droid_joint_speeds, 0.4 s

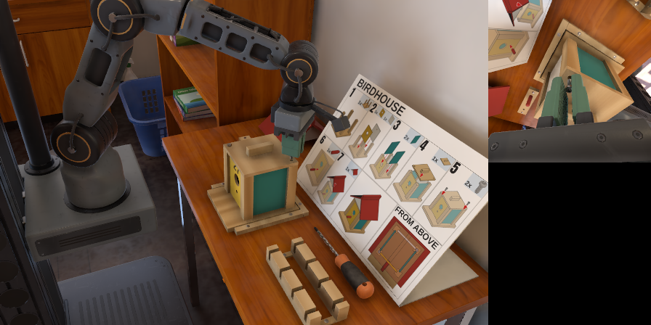R joints 32 18 91 1 70 -162, 477 -242 174, 0 0 -100, -76 -65 0, 10. Torso joints 356. Base. Camera 82 -908 678, 32 75 -58, 92 -39 0

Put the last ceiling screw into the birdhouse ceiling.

[0.00, 0.02, 0.02, 0.00, -0.04, 0.00, 1.00, 0.000, 0.000, 0.001, 0.001]
